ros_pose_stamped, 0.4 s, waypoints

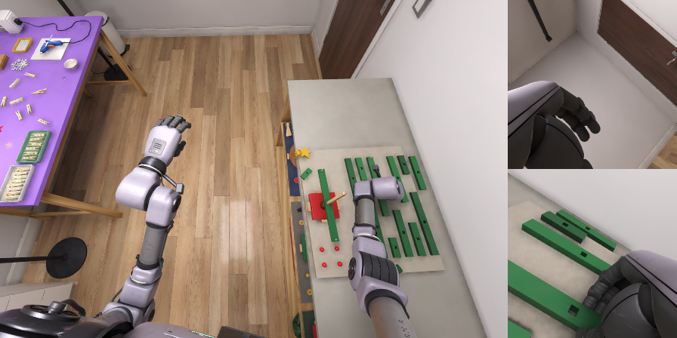R 571 -467 34, 13 4 -99, 30 -95 0, 20, tips 15 30 124, 22 65 125, 5 65 125, -11 40 62, -27 38 56. L 478 294 345, 69 8 -72, -73 12 -68, 42, tips 15 -18 124, 23 -76 125, 5 -75 125, -13 -76 122, -34 -76 109. Base. Head 13 69. Camera 215 13 882, 35 8 -93, 23 -97 0
right_pose: {position: {x: 0.5713, y: -0.4666, z: 0.0340}, orientation: {x: -0.986, y: -0.150, z: -0.069, w: 0.009}}
right_gripper: {position: 0.0202}
right_thumb: {thumb_x: 0.0150, thumb_y: 0.0297, thumb_z: 0.1236}
right_index: {index_x: 0.0221, index_y: 0.0651, index_z: 0.1246}
right_middle: {middle_x: 0.0050, middle_y: 0.0647, middle_z: 0.1252}
right_ring: {ring_x: -0.0114, ring_y: 0.0398, ring_z: 0.0621}
right_little: {little_x: -0.0272, little_y: 0.0378, little_z: 0.0559}
left_pose: {position: {x: 0.4783, y: 0.2944, z: 0.3447}, orientation: {x: -0.625, y: 0.686, z: -0.217, w: 0.302}}
left_gripper: {position: 0.0423}
left_thumb: {thumb_x: 0.0152, thumb_y: -0.0182, thumb_z: 0.1242}
left_index: {index_x: 0.0231, index_y: -0.0756, index_z: 0.1252}
left_middle: {middle_x: 0.0050, middle_y: -0.0753, middle_z: 0.1251}
left_ring: {ring_x: -0.0134, ring_y: -0.0763, ring_z: 0.1218}
left_little: {little_x: -0.0342, little_y: -0.0765, little_z: 0.1094}
base: {forward: 0.0000, left: 0.0000, turn_left: 0.000}
head: {pan: 0.233, tilt: 1.200}

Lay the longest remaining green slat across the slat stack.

right_pose: {position: {x: 0.5694, y: -0.4642, z: 0.0611}, orientation: {x: -0.986, y: -0.149, z: -0.069, w: 0.012}}
right_gripper: {position: 0.0054}
right_thumb: {thumb_x: 0.0170, thumb_y: 0.0485, thumb_z: 0.1177}
right_index: {index_x: 0.0211, index_y: 0.0568, index_z: 0.1225}
right_middle: {middle_x: 0.0050, middle_y: 0.0524, middle_z: 0.1212}
right_ring: {ring_x: -0.0114, ring_y: 0.0403, ring_z: 0.0580}
right_little: {little_x: -0.0272, little_y: 0.0383, little_z: 0.0533}
left_pose: {position: {x: 0.4778, y: 0.2950, z: 0.3445}, orientation: {x: -0.625, y: 0.686, z: -0.216, w: 0.302}}
left_thumb: {thumb_x: 0.0153, thumb_y: -0.0180, thumb_z: 0.1242}
left_index: {index_x: 0.0229, index_y: -0.0752, index_z: 0.1252}
left_middle: {middle_x: 0.0050, middle_y: -0.0748, middle_z: 0.1253}
left_ring: {ring_x: -0.0137, ring_y: -0.0760, ring_z: 0.1217}
left_little: {little_x: -0.0344, little_y: -0.0763, little_z: 0.1095}
base: {forward: 0.0002, left: 0.0002, turn_left: 0.000}
